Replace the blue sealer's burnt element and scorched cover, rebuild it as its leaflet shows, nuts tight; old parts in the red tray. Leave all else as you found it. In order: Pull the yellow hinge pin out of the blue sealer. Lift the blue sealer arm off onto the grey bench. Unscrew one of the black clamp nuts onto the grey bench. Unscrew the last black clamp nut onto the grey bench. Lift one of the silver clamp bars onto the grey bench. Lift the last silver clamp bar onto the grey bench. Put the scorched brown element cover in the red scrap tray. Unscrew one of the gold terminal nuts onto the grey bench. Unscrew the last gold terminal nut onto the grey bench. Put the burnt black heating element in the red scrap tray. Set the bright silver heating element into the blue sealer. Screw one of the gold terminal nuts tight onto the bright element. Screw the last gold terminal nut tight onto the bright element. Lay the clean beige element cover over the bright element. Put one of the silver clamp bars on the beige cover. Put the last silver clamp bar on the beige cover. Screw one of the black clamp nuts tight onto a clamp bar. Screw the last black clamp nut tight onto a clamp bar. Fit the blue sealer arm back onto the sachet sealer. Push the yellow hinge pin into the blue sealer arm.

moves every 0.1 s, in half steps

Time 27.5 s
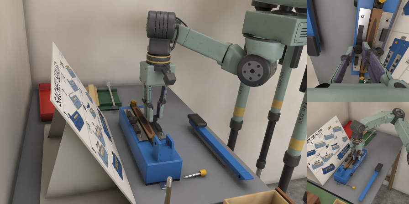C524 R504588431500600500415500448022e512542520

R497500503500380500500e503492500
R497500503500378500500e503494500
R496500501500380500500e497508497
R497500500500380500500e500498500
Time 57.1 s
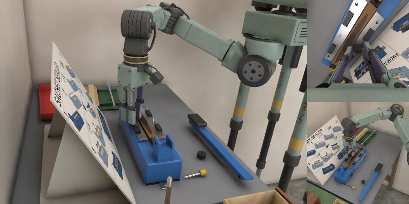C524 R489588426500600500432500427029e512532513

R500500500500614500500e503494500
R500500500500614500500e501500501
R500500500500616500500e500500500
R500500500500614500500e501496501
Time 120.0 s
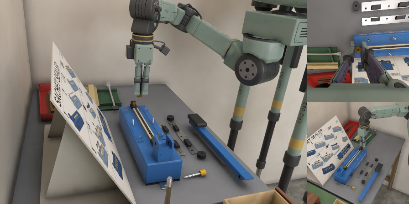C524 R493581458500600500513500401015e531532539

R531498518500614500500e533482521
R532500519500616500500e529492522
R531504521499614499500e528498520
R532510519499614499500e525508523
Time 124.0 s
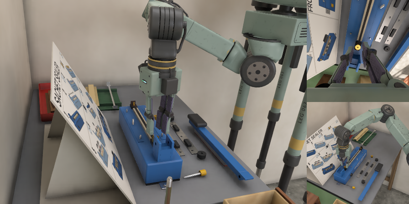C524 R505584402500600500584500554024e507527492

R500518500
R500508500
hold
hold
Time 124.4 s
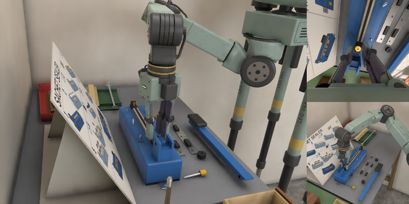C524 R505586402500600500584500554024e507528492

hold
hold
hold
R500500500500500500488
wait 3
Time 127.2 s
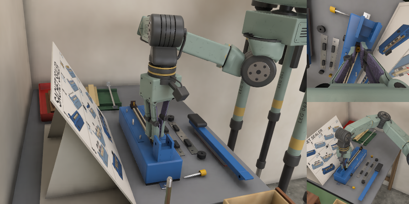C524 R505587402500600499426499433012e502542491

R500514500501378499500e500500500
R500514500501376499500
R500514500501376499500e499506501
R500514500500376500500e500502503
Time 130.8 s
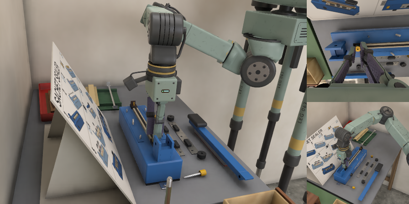C524 R505586402500600500486500599012e506531492

R500500500500622500500e500500500
R500500500500622500500e497506500
R500500500500618500500
R500504500500602500500e507482502
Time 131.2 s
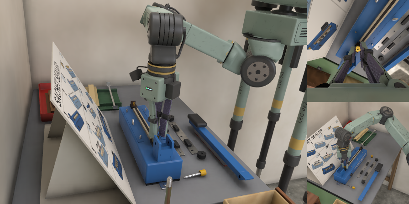C524 R505586402500600500568500573012e506531492

R500510500500558500500
R500512500500498500500
R500512500500438500500
R500512500501396499500
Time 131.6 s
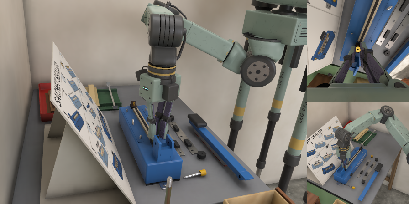C524 R505587402500600500578501562012e506531492

R500512500501380499500
R500512500501374499500
R500512500499374499500e490534501
R500512500499378499500
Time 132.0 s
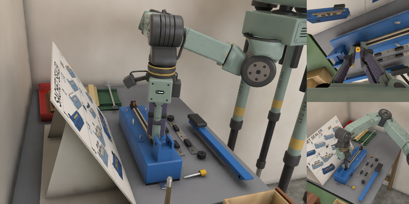C524 R505587402500600500503500600012e503537492

R500512500501378499500
R500512500501376499500
R500512500500376500500e497510500
R500512500500376500500e500502503
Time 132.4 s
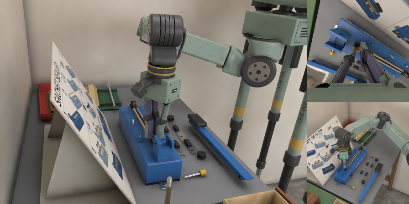C524 R505587402500600499418500557012e502541491

R500512500501376499500e497512500
R500512500501376499500e499506499
R500512500500378500500e499506501
R500512500500378500500e500500503
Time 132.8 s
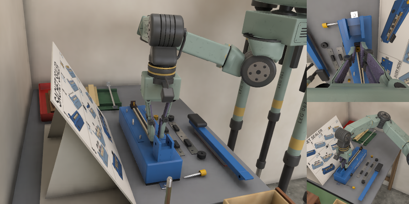C524 R505587402499600500404499472012e502542491

R499512501501376499500e500500500
R500512500501376499500e497512500
R500512500500374500500e499508501
R500512500500376500500e500502503
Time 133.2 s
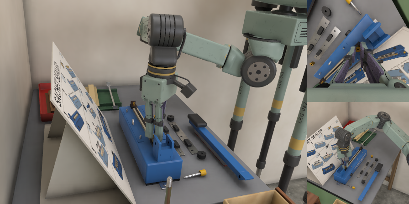C524 R505587402500600499462499407012e502542491

R500512500501378499500e496516498
R500512500501378499500e500502500
R500512500500376500500e500502503
R500512500500376500500e496518501
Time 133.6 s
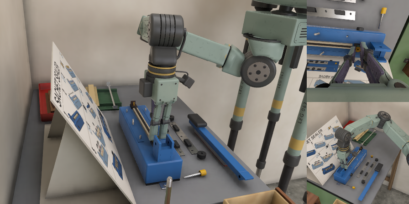C524 R505587402499600500549500413012e502541491

R500512500501378499500e499504499
R500512500501396499500e501496501
R500512500500442500500e500500503
hold
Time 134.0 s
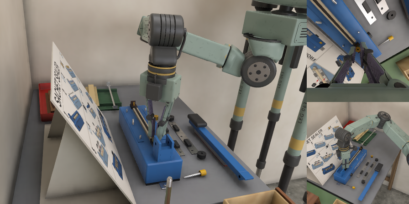C524 R505587402499600500593500463012e502541491

R500512500501496499500
hold
hold
R500504500
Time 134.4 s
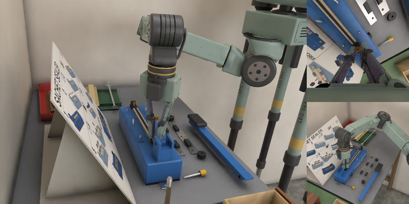C524 R505587402500600500593500464012e502541491

R500496500500506500500
R500496500500548500500
R500496500500594500500
R500498500500616500500
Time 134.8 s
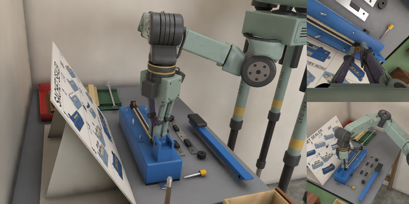C524 R505586402500600500568500427012e503538491

R500500500500618500500
R500500500500622500500
R500500500500620500500e510476504
R500500500500620500500e506488503
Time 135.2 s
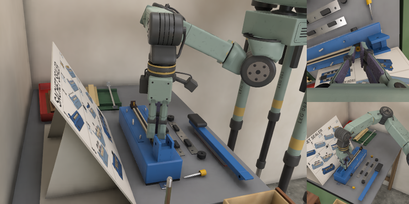C524 R505586402500600500496500400012e505532492

R500500500500620500500e503494503
R500500500500622500500e499502501
R500500500500620500500e499504501
R500502500500618500500e499506501
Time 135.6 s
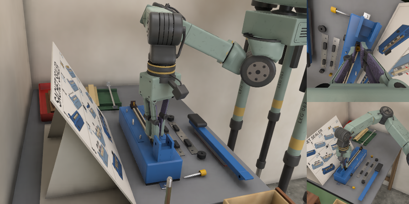C524 R505586402500600500420500441012e505531492

R500500500501618501500
R500500500501622501500e500500500
R500500500500622500500e499502501
R500502500500624500500e496512501
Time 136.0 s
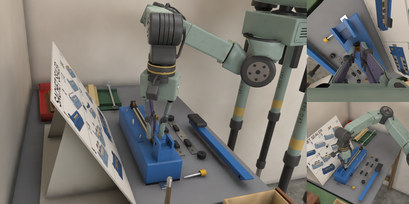C524 R505586402500600500406500535012e506531492

R500500500500620500500
R500500500500622500500e500502500
R499498501501620501500e500500500
R500502500500622500500e496508498
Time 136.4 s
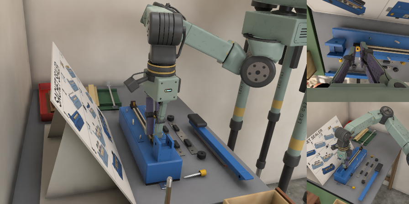C524 R505586402500600500468500595012e506531492

R501500499500620500500e500500500
R500500500500622500500e500498500
R500500500500622500500e501498501
R500500500500620500500
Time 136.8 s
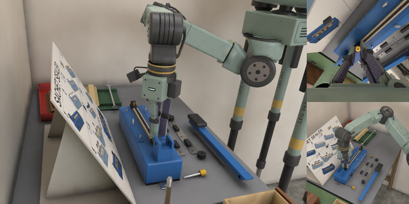C524 R505586402500600500554500584012e506531492

R500502500500610500500e506486500
R500506500500572500500e496508498
R500514500500518500500e489528497
R500512500500456500500e489532497
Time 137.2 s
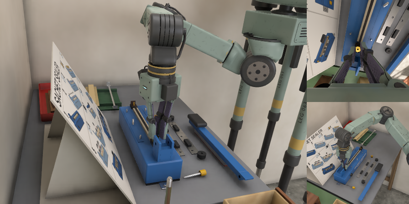C524 R505587402500600499581501559012e505531492

R500510500501406499500
R500510500501382499500e492524497
R500510500500378500500
R500510500500378500500
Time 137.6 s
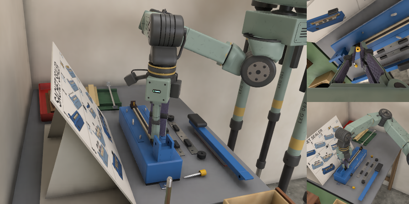C524 R505587402499600499511501599012e504536492

R500510500501378499500
R500510500501376499500
R500510500501374499500e496514498
R500510500500374500500e499508501
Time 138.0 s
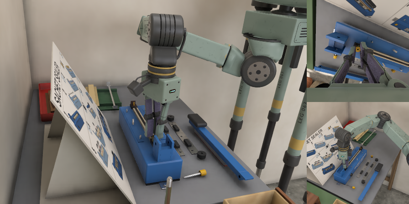C524 R505587402500600500429500571012e502541491

R500510500500376500500e499508501
R500510500501376499500e500500503
R500510500501376499500e499504499
R500510500501378499500e497510500
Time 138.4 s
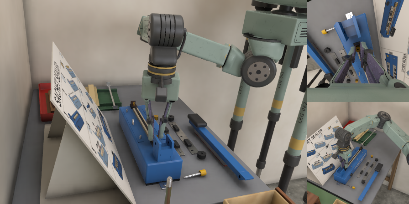C524 R505587402500600500401500490012e502541491

R500510500500376500500e500502503
R500510500500376500500e499508501
R500510500500374500500e501498501
R500510500501376499500e500500500
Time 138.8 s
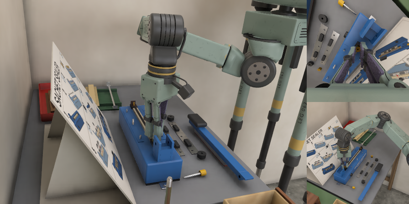C524 R505587402499600500446499416012e502541491

R500510500501376499500e496514498
R500510500501378499500e499504501
R500510500500378500500e500502503
R500510500500378500500e500502503
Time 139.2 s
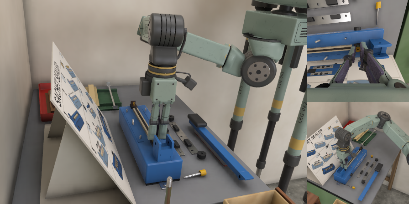C524 R505587402499600500532500405012e502541491

R500510500500376497500e501496501
R500510500501376499500
R500510500500384500500
R500504500500426500500
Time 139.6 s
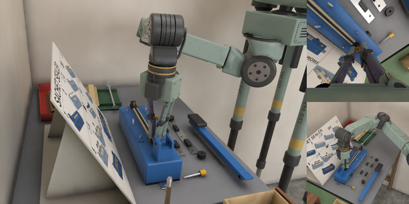C524 R505587402500600500591500459012e502543491

R500496500
hold
hold
hold
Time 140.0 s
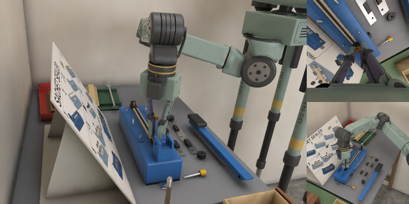C524 R505586402500600500593500464012e501544490

R500500500500548500510
R500500500500598500500
R500500500500620500500
R500500500500622500500
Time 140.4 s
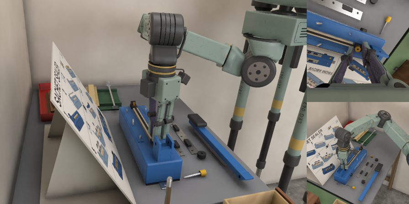C524 R505586402500600500550500413022e503539491

R500500500500622500500
R500500500500620500500e514458506
R500500500500620500500
R499500501500622500500e504490502
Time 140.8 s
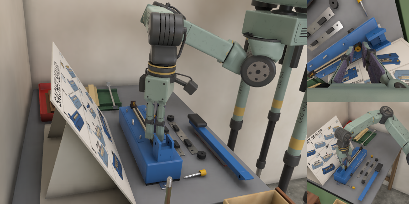C524 R505586402500600500463500407022e505531492

R499502501500618500500
R500502500500620500500e499504501
R501500499500622500500e501498501
R501502499500622500500e497508500
